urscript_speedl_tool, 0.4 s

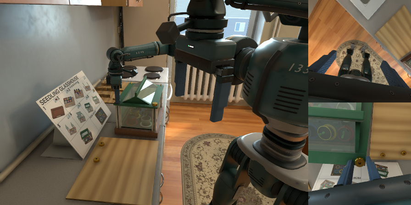R -166 401 889, 0 100 0, 15 0 -99, 31. L 86 166 364, 0 100 0, -42 0 91, 110. Base. Camera 596, 1 42 91, 100 -2 0

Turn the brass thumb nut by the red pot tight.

speedl(in_tool([0.000, 0.000, -0.001, 0.00, -0.01, 1.71]), a=5) # right
rq_move(254) # right
speedl(in_tool([0.000, 0.000, 0.000, 0.00, 0.00, 0.00]), a=5) # left
rq_move(0) # left
set_base([0.000, 0.000, 0.000])
